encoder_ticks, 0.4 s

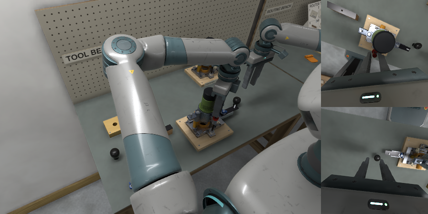R joints 98 71 -90 117 -84 95 -134, 497 -419 147, 0 1 -100, 0 100 1, 41. L joints 107 -5 -93 103 105 -82 -44, 418 -160 169, 0 0 -100, 49 -87 0, 26. Torso joints 684. Base. Camera 38 309 761, 61 -34 -71, -49 -87 0
3167,2859,1020,3377,1091,3133,524,41,3262,1996,987,3223,3246,1117,1543,26,684,0,0,2048

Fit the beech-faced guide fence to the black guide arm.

3173,2856,1024,3376,1098,3141,526,41,3288,2001,1019,3208,3278,1089,1531,26,684,0,0,2048
